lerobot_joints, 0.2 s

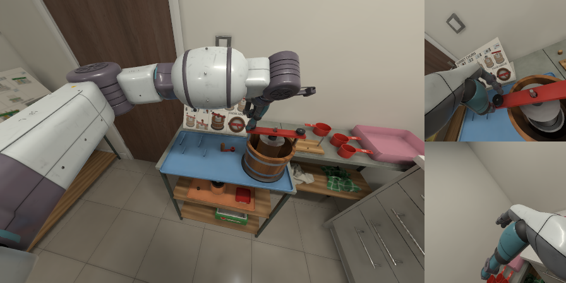R joints 15 37 70 137 57 -62 73, 458 -625 472, 94 29 -19, 34 -89 30, 119, tips 21 -14 152, 30 130 154, 6 130 155. L joints 118 21 -85 108 54 -104 98, 711 -62 248, 1 4 -100, -95 -31 -2, 2, tips 3 -42 153, 43 -73 155, 9 -56 87. Torso joints 427. Base. Head 10 43. Camera 222 14 586, 72 13 -68, 17 -99 0
{"right_j1.pos": 15.5, "right_j2.pos": 36.9, "right_j3.pos": 69.9, "right_j4.pos": 136.7, "right_j5.pos": 56.6, "right_j6.pos": -61.9, "right_j7.pos": 73.1, "right_grip.pos": 100, "right_thumb_x.pos": 21.3, "right_thumb_y.pos": -13.6, "right_thumb_z.pos": 151.9, "right_index_x.pos": 29.9, "right_index_y.pos": 129.6, "right_index_z.pos": 153.6, "right_middle_x.pos": 5.7, "right_middle_y.pos": 130.2, "right_middle_z.pos": 154.5, "left_j1.pos": 118.2, "left_j2.pos": 21.3, "left_j3.pos": -85.1, "left_j4.pos": 108.2, "left_j5.pos": 54.0, "left_j6.pos": -104.3, "left_j7.pos": 97.7, "left_grip.pos": 2, "left_thumb_x.pos": 3.2, "left_thumb_y.pos": -41.8, "left_thumb_z.pos": 152.5, "left_index_x.pos": 42.6, "left_index_y.pos": -73.0, "left_index_z.pos": 154.7, "left_middle_x.pos": 8.9, "left_middle_y.pos": -56.0, "left_middle_z.pos": 86.8, "t1.pos": 427.1, "forward.pos": 0.0, "left.pos": 0.0, "turn_left.pos": 0.0, "pan.pos": 9.8, "tilt.pos": 42.9}

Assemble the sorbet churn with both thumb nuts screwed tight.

{"right_j1.pos": 15.5, "right_j2.pos": 36.9, "right_j3.pos": 70.0, "right_j4.pos": 136.8, "right_j5.pos": 56.6, "right_j6.pos": -61.9, "right_j7.pos": 73.1, "right_grip.pos": 100, "right_thumb_x.pos": 21.2, "right_thumb_y.pos": -13.5, "right_thumb_z.pos": 151.9, "right_index_x.pos": 30.0, "right_index_y.pos": 129.5, "right_index_z.pos": 153.6, "right_middle_x.pos": 5.7, "right_middle_y.pos": 130.2, "right_middle_z.pos": 154.5, "left_j1.pos": 118.2, "left_j2.pos": 21.3, "left_j3.pos": -85.1, "left_j4.pos": 108.2, "left_j5.pos": 54.1, "left_j6.pos": -104.3, "left_j7.pos": 97.6, "left_grip.pos": 9, "left_thumb_x.pos": 6.2, "left_thumb_y.pos": -34.8, "left_thumb_z.pos": 152.5, "left_index_x.pos": 38.6, "left_index_y.pos": -79.0, "left_index_z.pos": 154.7, "left_middle_x.pos": 8.9, "left_middle_y.pos": -56.0, "left_middle_z.pos": 86.1, "t1.pos": 427.1, "forward.pos": 0.0, "left.pos": 0.1, "turn_left.pos": 0.0, "pan.pos": 9.8, "tilt.pos": 42.9}
